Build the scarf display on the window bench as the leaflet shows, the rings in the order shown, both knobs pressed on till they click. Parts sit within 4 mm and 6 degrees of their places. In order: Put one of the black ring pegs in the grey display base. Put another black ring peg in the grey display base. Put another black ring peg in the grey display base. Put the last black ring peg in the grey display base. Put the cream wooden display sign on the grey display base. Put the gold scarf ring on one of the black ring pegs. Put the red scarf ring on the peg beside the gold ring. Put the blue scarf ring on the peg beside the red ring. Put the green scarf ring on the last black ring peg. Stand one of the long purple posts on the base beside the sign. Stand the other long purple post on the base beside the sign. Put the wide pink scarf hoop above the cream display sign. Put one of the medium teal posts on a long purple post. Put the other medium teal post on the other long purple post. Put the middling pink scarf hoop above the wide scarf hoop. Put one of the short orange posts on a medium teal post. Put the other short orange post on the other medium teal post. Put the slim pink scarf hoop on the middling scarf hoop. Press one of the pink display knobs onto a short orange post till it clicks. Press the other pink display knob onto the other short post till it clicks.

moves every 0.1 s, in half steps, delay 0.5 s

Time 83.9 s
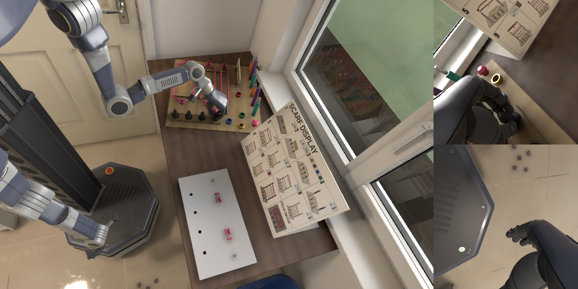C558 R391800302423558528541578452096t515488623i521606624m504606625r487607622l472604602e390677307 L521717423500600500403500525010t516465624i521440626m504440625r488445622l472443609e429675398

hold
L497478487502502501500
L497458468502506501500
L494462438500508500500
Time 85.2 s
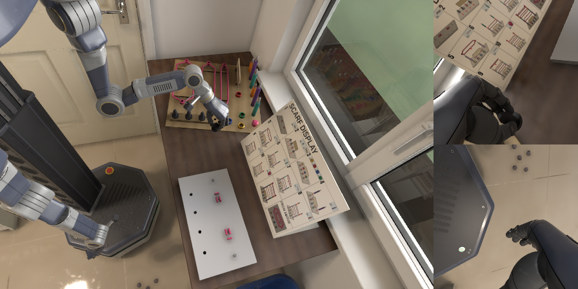C558 R391800302423558528541578452096t515488623i521606624m504606625r487607622l472604602e390677307 L520707399500600501407500536010t515465624i521441625m503440625r488445622l472443609e423676398

L491496400498516499500
L493496400498516499500
L493496400500516500500
L493496398501516498500
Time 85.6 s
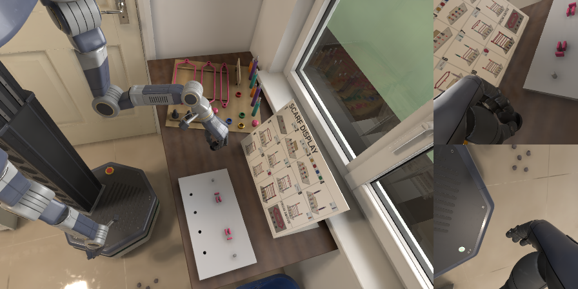C558 R391800302423558528541578452096t515488623i521606624m504606625r487607622l472604602e390677308 L518706373500600500412500547010t515465624i521441625m503440625r488445622l472443609e423676396

L493496400499514498500
L491498400498514499500e517482453
Re498500491 L493496400498516499500e518478449
L493496400498516499500
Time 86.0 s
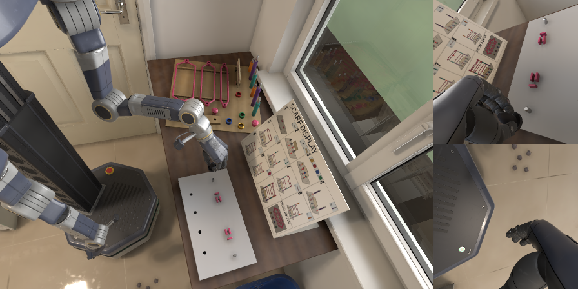C558 R391800302423558528541578452096t515488623i521606624m504606625r487607622l472604602e390677308 L517706353500600499418501557010t515465624i521441625m503440625r488445622l472443609e425675391

L493496400500514500500
L492496402501514498500
L492496402499514498500
L492500402498512499500
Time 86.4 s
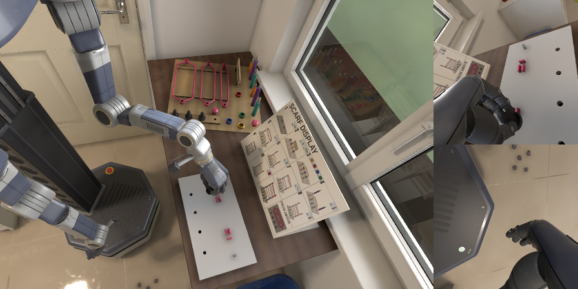C558 R391800302423558528541578452096t515488623i521606624m504606625r487607622l472604602e390677308 L515706330500600499425501566010t515465624i521441625m503440625r488445622l472443609e429672382

L493510407498512499500
L494524417498510499500
L496538449498506499500
L499544483
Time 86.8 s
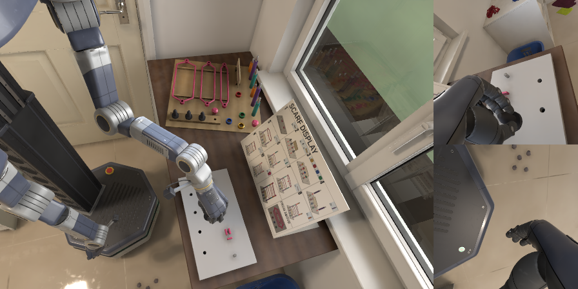C558 R391800302423558528541578452096t515488623i521606624m504606625r487607622l472604602e390677307 L514705304501600499434501575010t515465624i521441625m503440625r488445622l472443609e437663369

L498528499
L499508504
hold
hold
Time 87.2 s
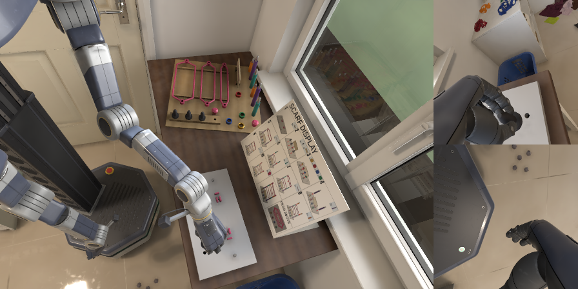C558 R391800302424558528541578452096t515488623i521606624m504606625r487607622l472604602e390677307 L513708286500600499440501580010t515465624i521441625m503440625r488445622l472443609e442655362

hold
hold
hold
L501498504
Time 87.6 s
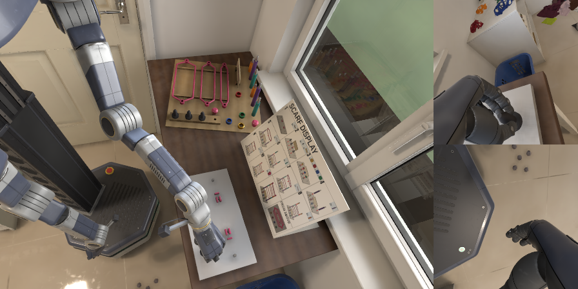C558 R391800302424558528541578452096t515488623i521606624m504606625r487607622l472604602e390677307 L513714283500600499441501581010t515465624i521441625m503440625r488445622l472443609e444653361

hold
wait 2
L498498499
L499502498
L501504498501502498500
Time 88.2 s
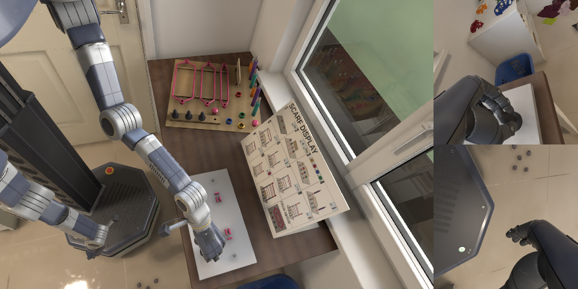C558 R391800302423558528541578452096t515488623i521606624m504606625r487607622l472604602e390677307 L513714283501600499441502581010t515465624i521441625m503440625r488445622l472443609e444654361

L500508500
L499508502
L497508503
L498508501
L498510501
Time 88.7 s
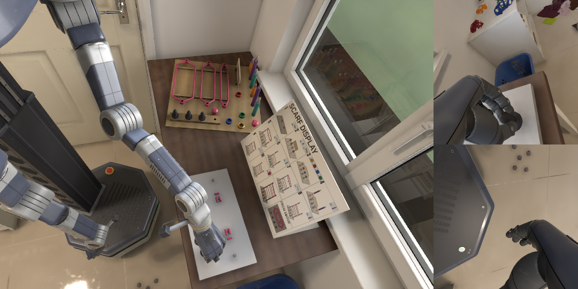C558 R391800302423558528541578452096t515488623i521606624m504606625r487607622l472604602e390677307 L513715283501600499441501581010t515465624i521441625m503440625r488445622l472443609e445653361

L499508502
L499506502
L499506502i499507498m501505498
hold
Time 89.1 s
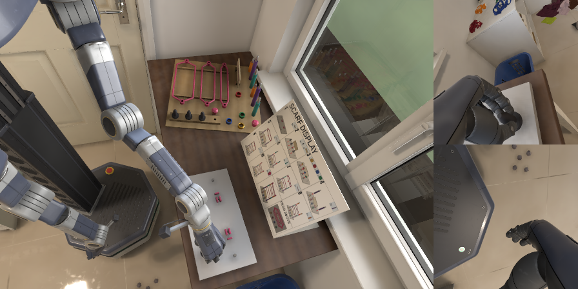C558 R391800302423558528541578452096t515488623i521606624m504606625r487607622l472604602e390677307 L513718283501600499442502581010t515465624i521441625m503440625r488445622l472443609e446652361

hold
hold
L499500502
hold
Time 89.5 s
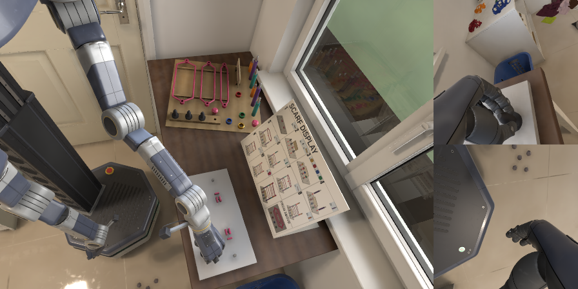C558 R391800302424558528541578452096t515488623i521606624m504606625r487607622l472604602e390677307 L513719283501600499442502581010t515465624i521441625m504440625r488445622l472443609e447652360

L499500502
hold
Lt500493498i500504499m500502499
Lt500499500i500501500m500501500
Lt500501500i500499500m500499500r500499500l500499500
Lt500502500i500497500m500497500r500497500l500497500
Lt500503500i500496500m500496500r500495500l500495500
Lt500506500i500494500m500494500r500491500l500493500
Lt500506500i500495500m500495500r500491500l500492500
Li500496500r500492500l500492500
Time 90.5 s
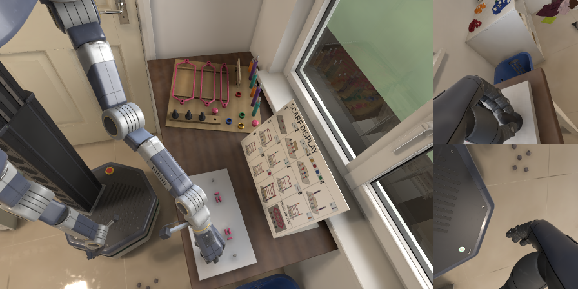C558 R391800302423558528541578452096t515488623i521606624m504606625r487607622l472604602e390677307 L513719282501600499442502581012t516467625i521440625m504440625r488445622l472443609e447652360

hold
hold
L498488501
L497464503
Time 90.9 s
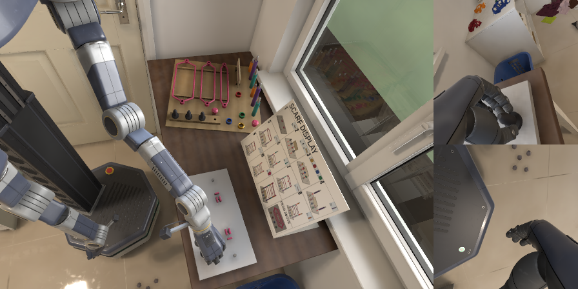C558 R391800302423558528541578452096t515488623i521606624m504606625r487607622l472604602e390677307 L513719282501600499442502581022t515472625i521435625m504435625r488438622l472436609e447652360

L496444513498498499500i500499500m500498500r500499500l500499500
L495436534500494500500
L494444559500492500500m500499500
L495464586500490500500
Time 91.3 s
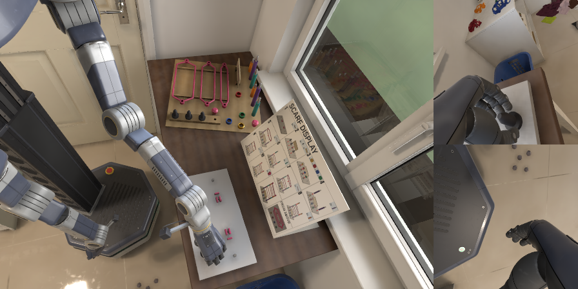C558 R391800302423558528541578452096t515488623i521606624m504606625r487607622l472604602e390677307 L513718282501600499442502581027t515475624i521432625m504433625r488432622l472430609e446652360

L496482605501488502500
L494490610501486502500
L494494610501484502500
L494496610502484501500
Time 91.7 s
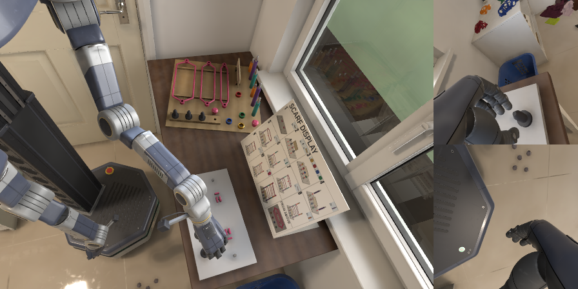C558 R391800302423558528541578452096t515488623i521606624m504606625r487607622l472604602e390677307 L513706289502600498439503579029t515475624i521431625m504431625r488431622l472429609e440659364

L494496610500484500500e467526551
L495496613499484502500
L494496610501484502500
L494496610502484501500
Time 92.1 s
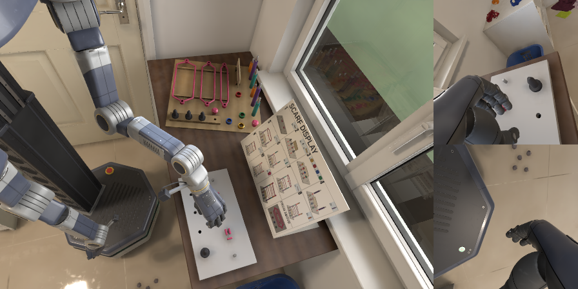C558 R391800302423558528541578452096t515488623i521606624m504606625r487607622l472604602e390677307 L512703310501600498432502573029t515475624i521431625m504431625r488431622l472429609e434667374

L494494610502484501500
L494494610501484502500
L494494610501484502500
L494494609500482500500
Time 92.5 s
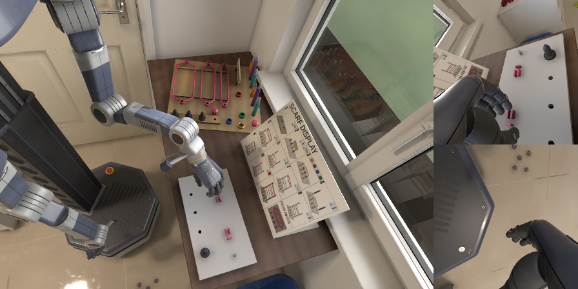C558 R391800302423558528541578452096t515488623i521606624m504606625r487607622l472604602e390677306 L511702334501600498423502564029t515475624i521431625m504431625r488431622l472429609e426673386

L493494608500484500500
L493496608502484501500
L494496609502484501500
L494494609499484502500
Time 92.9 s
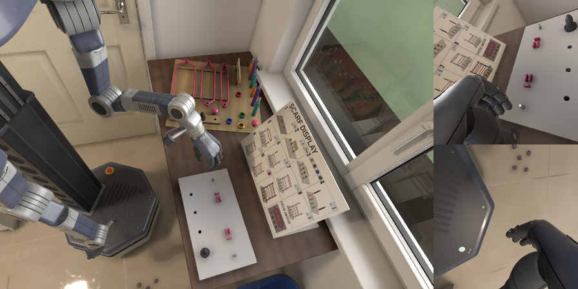C558 R391800302423558528541578452096t515488623i521606624m504606625r487607622l472604602e390677306 L509701359501600499416501554029t515475624i521431625m504431625r488431622l472429609e420676398

L493492608499486502500
L493494608502486501500
L495498607502486501500
L494508604500488500500
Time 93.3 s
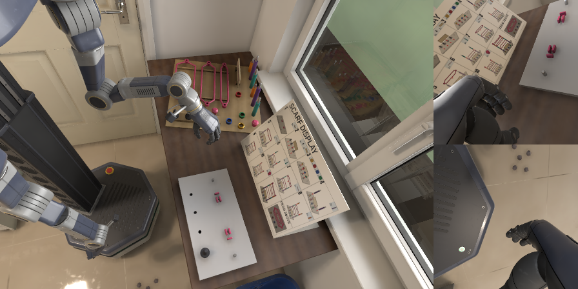C558 R391800302423558528541578452096t515488623i521606624m504606625r487607622l472604602e390677306 L508700383501600500410501543029t515475624i521431625m504431625r488431622l472429609e415677405

L494522590500488500500
L496540553
L498542522502496501500
L498524508
